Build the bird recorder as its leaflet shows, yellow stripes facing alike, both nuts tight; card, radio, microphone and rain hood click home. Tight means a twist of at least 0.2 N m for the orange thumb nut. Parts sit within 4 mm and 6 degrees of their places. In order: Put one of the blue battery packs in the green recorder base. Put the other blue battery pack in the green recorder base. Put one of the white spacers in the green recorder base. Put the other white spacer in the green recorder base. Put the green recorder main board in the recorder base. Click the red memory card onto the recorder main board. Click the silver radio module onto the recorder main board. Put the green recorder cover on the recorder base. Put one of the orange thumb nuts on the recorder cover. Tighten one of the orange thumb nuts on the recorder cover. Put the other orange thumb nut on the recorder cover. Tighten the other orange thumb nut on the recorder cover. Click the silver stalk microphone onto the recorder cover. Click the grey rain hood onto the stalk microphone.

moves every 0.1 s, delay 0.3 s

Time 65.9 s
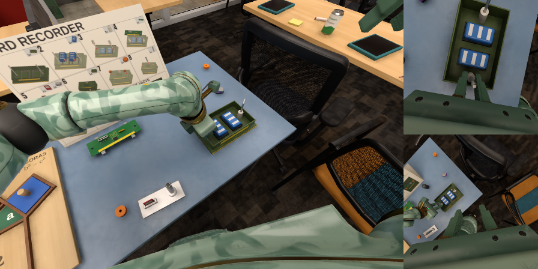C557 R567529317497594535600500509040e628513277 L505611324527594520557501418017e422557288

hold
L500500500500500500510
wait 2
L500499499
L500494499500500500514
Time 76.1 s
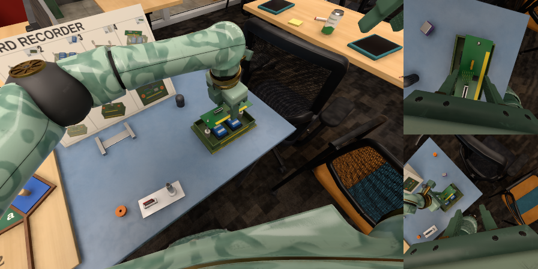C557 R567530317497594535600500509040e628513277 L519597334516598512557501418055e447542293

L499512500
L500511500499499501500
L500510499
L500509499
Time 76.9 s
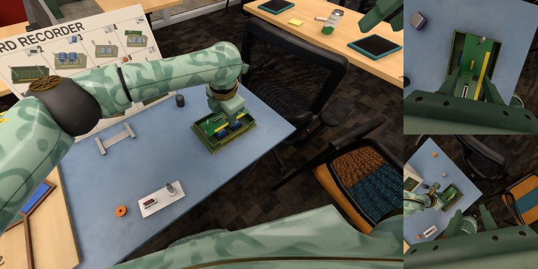C557 R567530317497594535600500509040e628513277 L519606334515598511558500418055e448548292

L500504500
L500501500
hold
hold
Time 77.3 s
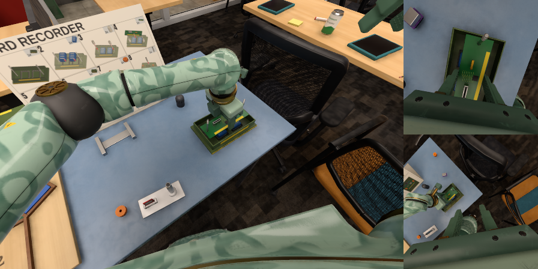C557 R567529317497594535600500509040e628513277 L519609334515598511558500419055e449550292

L500500500501500499510
L500500500501500499509
hold
hold
L500495499500500500500
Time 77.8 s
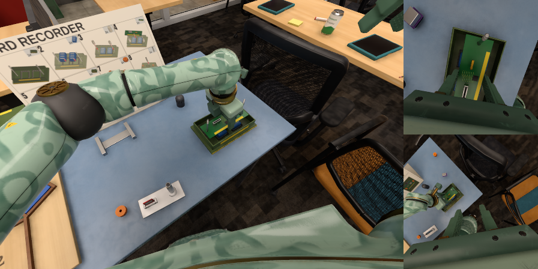C557 R567530317497594535600500509040e628513277 L519609334515598512558501419065e448550292

L500487499
L497479499500499500500
L493474497500497500500
R494505497499499500500 L484470493500494500500e479477503
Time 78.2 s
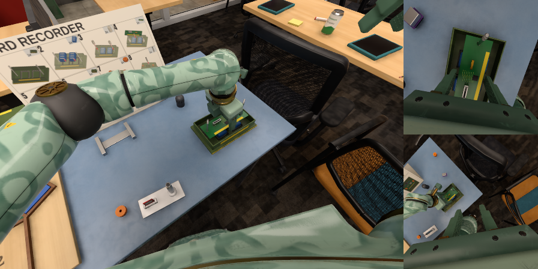C557 R567530317497594535600500509040e628513277 L519607334515598512558501419064e448549292

R485515494498498499500 L474466490500490499500e467472502
R475524493498498498500 L466463487501487499500
R467531492497497498500 L464463486501487499500
R463535491496496499500 L463462486501486499500
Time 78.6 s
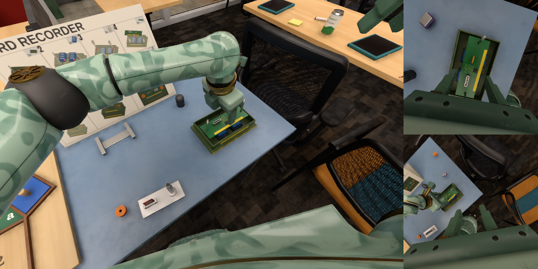C557 R565531317497594534599500510040e627512278 L514595332515598513563501423064e439539293

R462534491496496499500 L464462486500486499500
R460533492496496499497 L464462486500486499500
R459532493496496499500 L464463486501486499500
R458530495496495500500 L464462486501486499500
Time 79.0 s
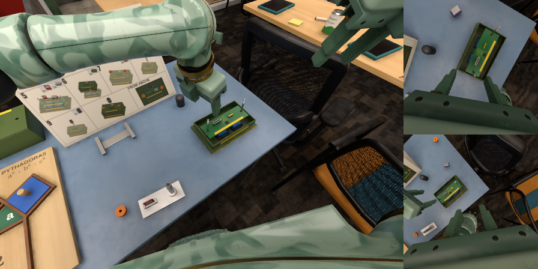C557 R551545313498596529599497515040e620508288 L499579326514597519578501438064e422526290

R457528495496495500500 L464462486501487500500
R455527495496495499500 L463462486501486500500
R454525494496495499500 L463462486501486500500
R453522492496495500500 L464462486501486500500
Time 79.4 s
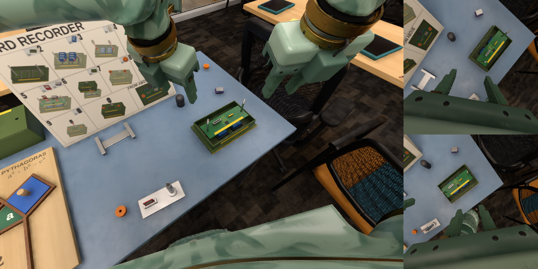C557 R533559311499597523598496521037e603505303 L484562320512596524589500455064e408513281

R452520490496495500500 L464461486501486500500
R451517487496494499500 L463461486501486500500
R451514483496494499500 L463462486501486500500
R452512478496494500500 L463462485501486500500
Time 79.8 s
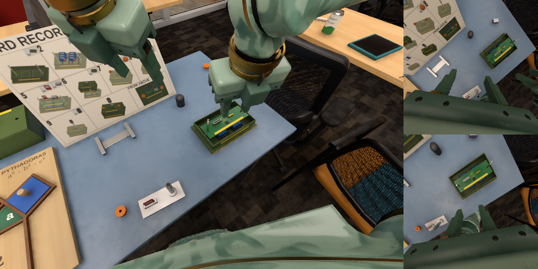C557 R514570308500599516596495529037e580506314 L468546314507595529597500474064e397502268

R455509475496495500500 L463462485501486500500
R458505470495495500500 L463462486502486501500e489481463
R460501465496495500500 L464461486502486501500
R463502462496495499500 L467465487501487501500
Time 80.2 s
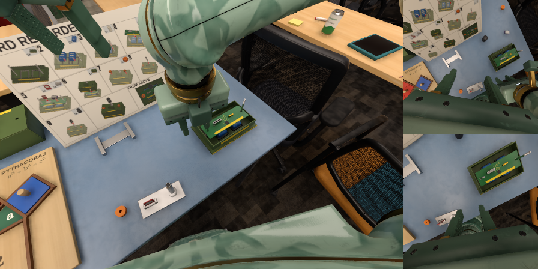C557 R491577298502600509592495538037e556508318 L450527306501595532600499497064e389494253

R465505460496495499500 L473471489501489500500
R468513462496495500500 L482481493501493500500
R472524467496495501500 L492491497500497501500
R479533476497496501500
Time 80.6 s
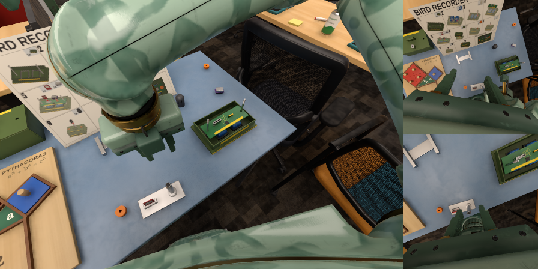C557 R476578284503600504589495545037e535509314 L437514301495594534599500514064e387488240

R488539486498497501500
R498534491499499502500
R506521492501503503500
R509509493502504503500
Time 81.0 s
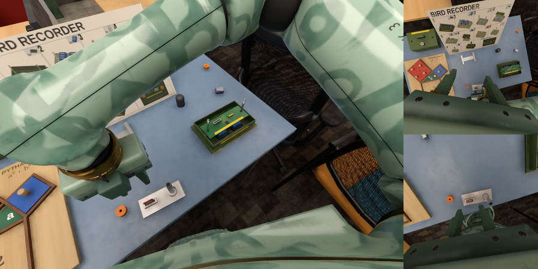C557 R466590272504600499586497551037e522520310 L434511300494594534598500518064e387487238

hold
hold
hold
R500500500
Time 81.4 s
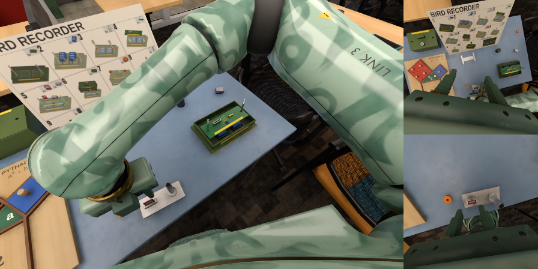C557 R468598268500600500588500548037e522523311 L434511300493594534598500518064e387487238

hold
hold
R500500500
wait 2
R501511501
R501522502
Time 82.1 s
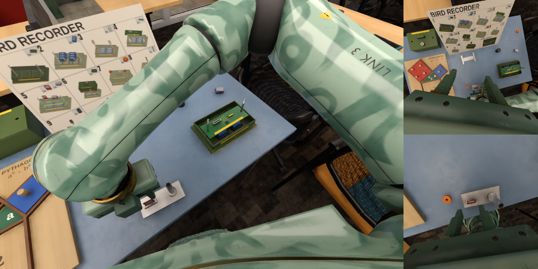C557 R468598269500600500588500548037e522523311 L434511300494594534598500518064e387487238

R500521501
R500516501
R500514500501500500500
R500513499
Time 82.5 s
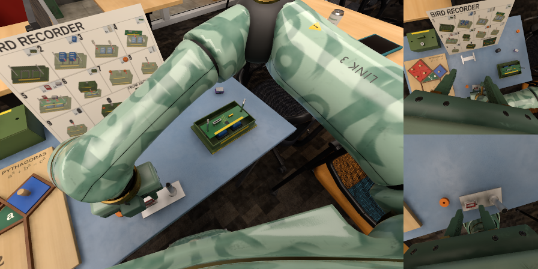C557 R468606269501600500588499548037e522528312 L434511300494594534598500518064e387487238

R500508500
hold
hold
hold
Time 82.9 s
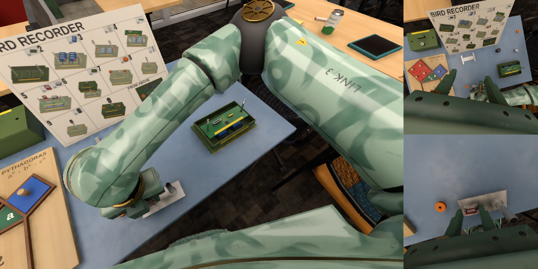C557 R468611269501600501588499548037e521532311 L434511300494594534598500518064e387487238

hold
R501500500500500500474
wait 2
R500499499
R500498499
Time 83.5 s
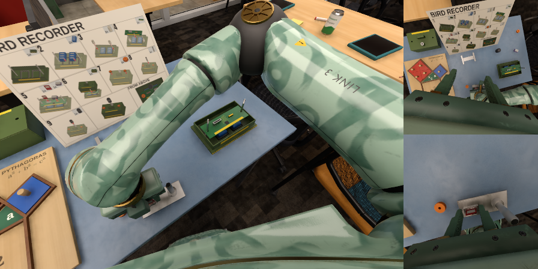C557 R468611270501600501588499548023e521532312 L434511300494594534598500518064e387487238

R500492499
R500484500
R500481500
R501480500
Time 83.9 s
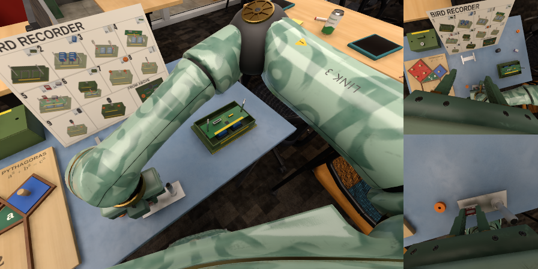C557 R468609269501600501588499548023e521531311 L434511300494594534598500518064e387487238

R501473501500499500500
R502466502
R506459507500499500500
R511455513500498499500
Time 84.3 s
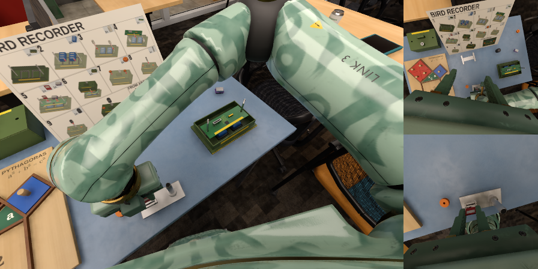C557 R468599270500600501587499549023e523524312 L434511300494594534598500518064e387487238

R517458520
R521463527500499499500
R525472533500498500500
R529479537
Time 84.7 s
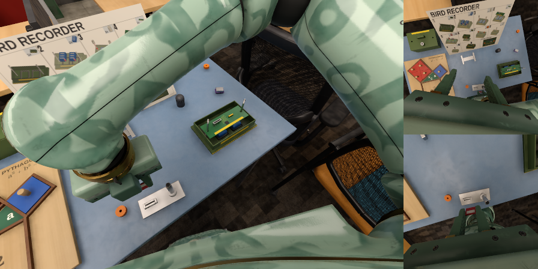C557 R473581276500600501586499550023e532512313 L434511300494594534598500518064e387487239

R531486540500499499500
R532492541500498499500
R532497542
R533500543500499499500
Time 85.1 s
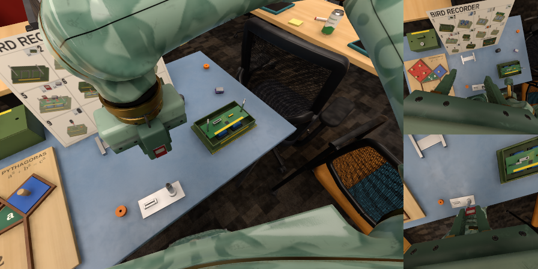C557 R484571291500600501585500552023e551509317 L434511300494594534598500518064e387487238

R533505543500498499500
R532509541
R531514540501499499500
R529520537501499499500
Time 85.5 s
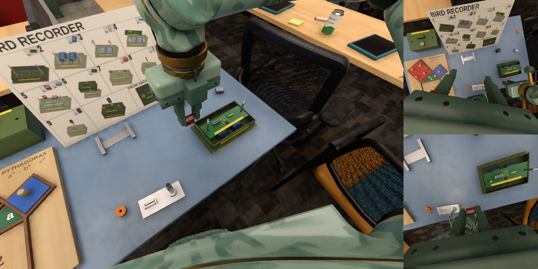C557 R500571312500600500583500555023e569514319 L434511300494594534598500518064e387487238

R525530532501498500500
R520537526
R513537517501499500500
R506531508
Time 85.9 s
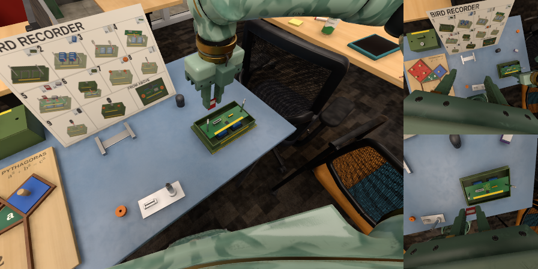C557 R510579325500600500582500557023e582524319 L434511300494594534598500518064e387487238

R502518502500499500500
hold
hold
R500500499
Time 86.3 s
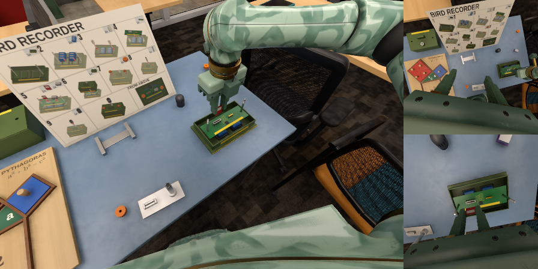C557 R513592330500600500582500558023e584534319 L434511300494594534598500518064e387487238

R500502499
R499509500502500500500
R499515500503499501500
R500514499
R500509499
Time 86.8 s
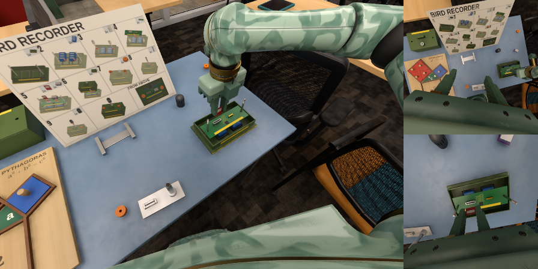C557 R513593330500600500582500558023e584535319 L434511300493594534598500518064e387487238

R500505499
hold
hold
hold
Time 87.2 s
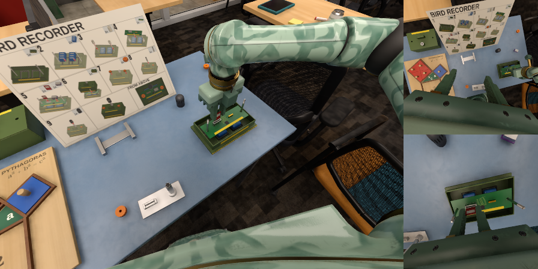C557 R513599330499600502581499559023e585539319 L434511300493594534598500518064e387487238

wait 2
R501500500
R501501500
R500503500
R500504500
R500504499
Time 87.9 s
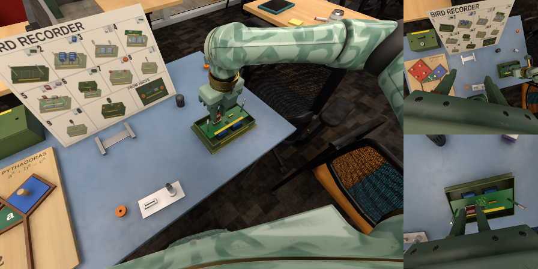C557 R513599330499600503581499559023e585539319 L434511300493594534598500518064e387487238

R500504499
R500504500
R500504500
R500505499
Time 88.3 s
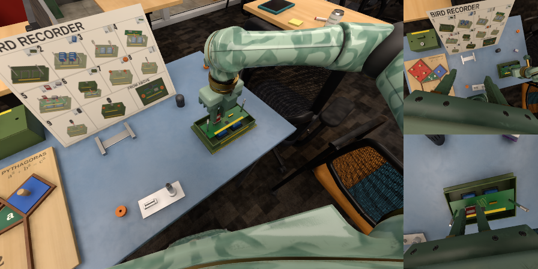C557 R513601330499600503581499559023e585540319 L434511300493594534598500518064e387487238

R500506499
R500506499
R500506500
hold
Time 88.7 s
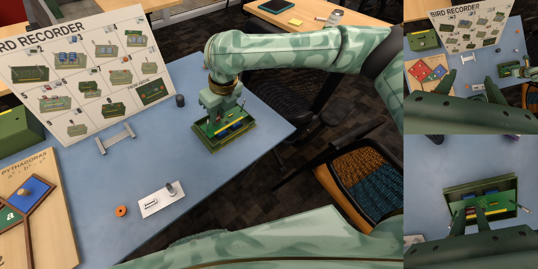C557 R513602331499600503581499559023e585541319 L434511300493594534598500518064e387487239

hold
hold
R500502499
R500500500500500500515
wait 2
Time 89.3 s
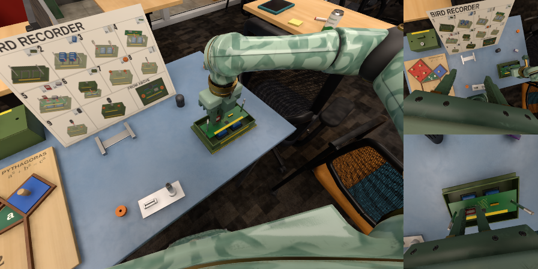C557 R513603331499600503581499559023e585541319 L434511300493594534598500518064e387487239

hold
R501498499
R501491499
R500482500
R500472502
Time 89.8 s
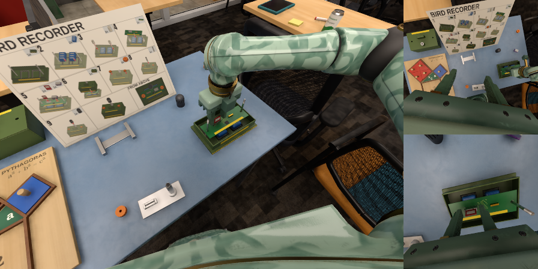C557 R513603331499600503581499559038e585541319 L434511300494594534598500518064e387487238

R501466507501501500500
R502468520503505502500
R504476534505511504500
R506486545508516505500
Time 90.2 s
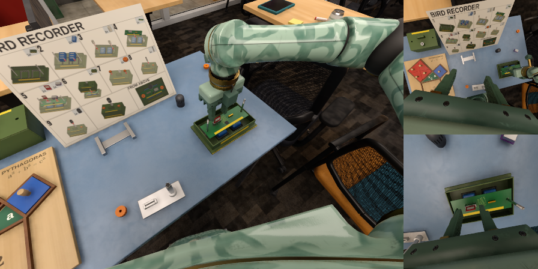C557 R513594331499600503581499558038e585535319 L434511300493594534598500518064e387487238

R506493551511520505500
R507502553513522505500
R507511551514522504514
R506524543513519503500
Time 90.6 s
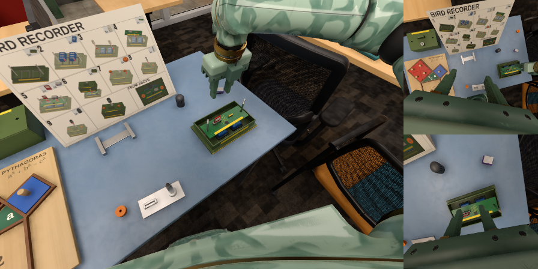C557 R515585347495599513591499542038e586532318 L434511300493594534598500518064e387487238

R505535533511515502500
R503537519506508501500
R501533508503503500500
R500518502
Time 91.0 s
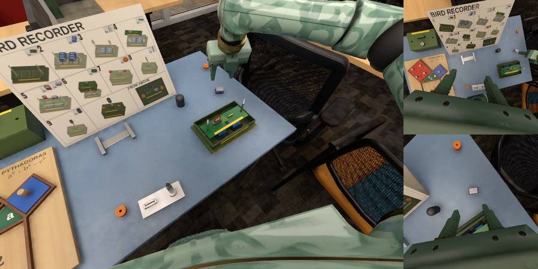C557 R517592368496595531599500513052e584539319 L434511300493594534598500518064e387487238

R500506499
hold
hold
R501509507
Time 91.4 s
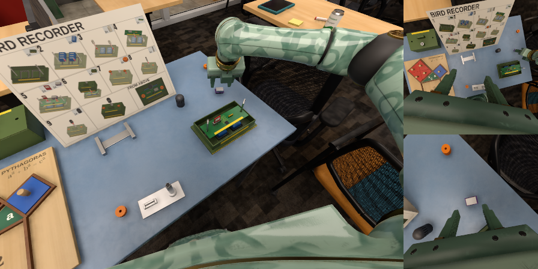C557 R518603372498593535600500508052e583544319 L434511300493594534598500518064e387487238

R501518515500499500500
R501519513
R500516508
R500515503e496505500
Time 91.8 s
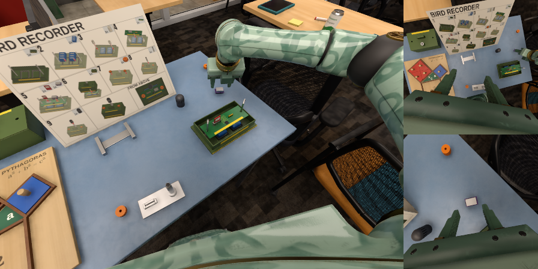C557 R518607375497594535600500508052e581547319 L434511300493594534598500518064e387487238

R500513501
R500507500
hold
R500500499
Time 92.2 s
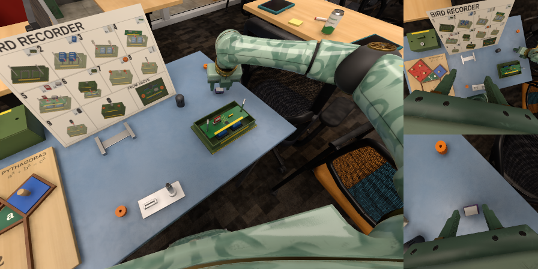C557 R518613377497593535600500509052e579550319 L434511300493594534598500518064e387487238

hold
R500500499500500500471
hold
hold
hold
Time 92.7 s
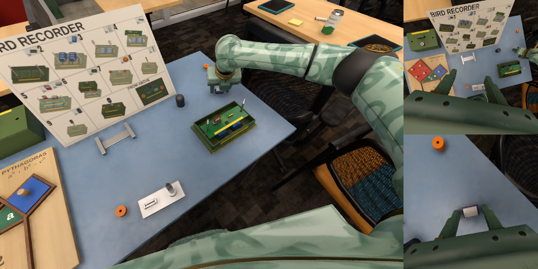C557 R518615377497593536600500509050e579550319 L434511300493594534598500518064e387487238

R500497500
R500486500
R500473498500499500500
R500465493500493500500
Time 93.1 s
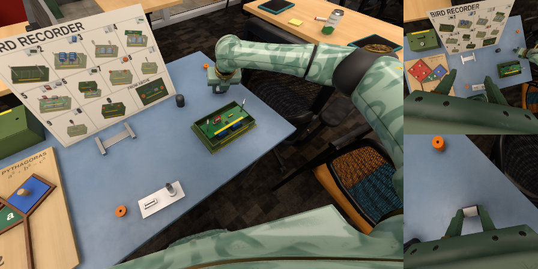C557 R518615377497593535600500509035e579550319 L434511300494594534598500518064e387487238

R500463485500487500500
R500470470500483500500
R501481457499481500500
R501490449499480500500
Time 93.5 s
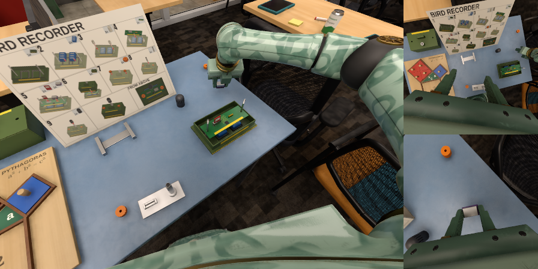C557 R518603375494593536599500516035e584544319 L434511300494594534598500518064e387487238

R501498446499480500500
R501503452499482499500
R501505463499485499500
R500504479499492500500
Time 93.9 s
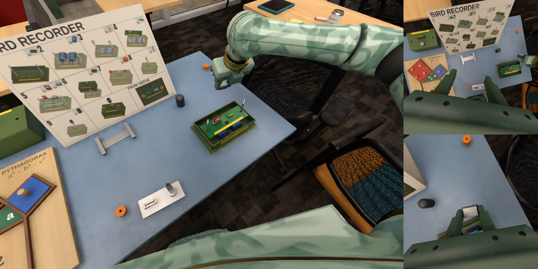C557 R519596353483593533589500546035e597542314 L434511300494594534598500518064e387487238

R500501492499497500500
hold
hold
R508503493
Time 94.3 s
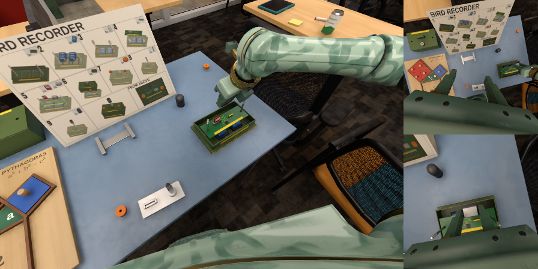C557 R519597343480593530582499558035e601543312 L434511300494594534598500518064e387487238

R515506487
R515509487499500500500
R511511490
R506510495
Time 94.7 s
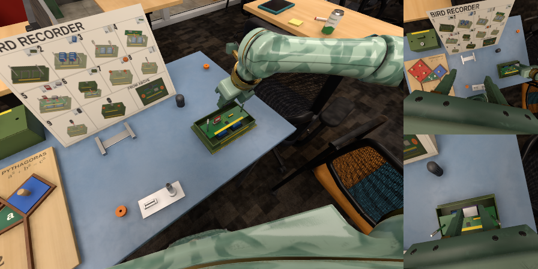C557 R521598341480594529581499558035e604543309 L434511300494594534598500518064e387487238

R502508499
R500504500
hold
hold
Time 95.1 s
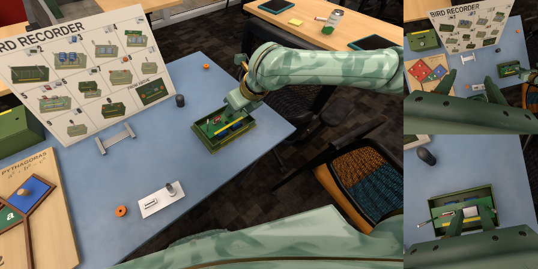C557 R525602338480594528581500558035e607545307 L434511300494594534598500518064e387487238

hold
R500500500
R500501500
R500503499
R500504499
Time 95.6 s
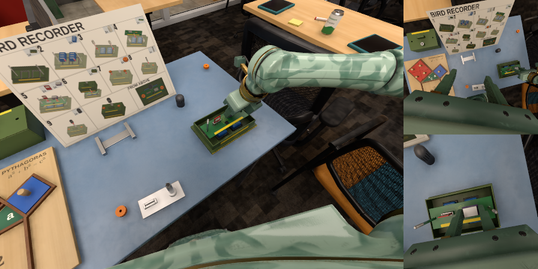C557 R525603338480594528581500558035e607546307 L434511300493594534598500518064e387487238

R500504500e501499500
R500504500
R500505500500500500500
R500506500
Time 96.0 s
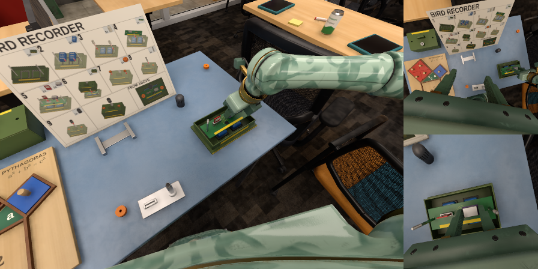C557 R525605338480594528581500558035e606546307 L434511300493594534598500518064e387487239

R500508499
R500509500
hold
hold
